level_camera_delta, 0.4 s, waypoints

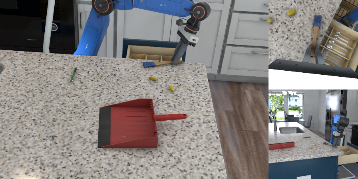R 244 920 1648, -36 93 -10, -28 0 96, 16. Camera 1849, 3 56 83, 100 -5 0

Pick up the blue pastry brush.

R504486495501500499484
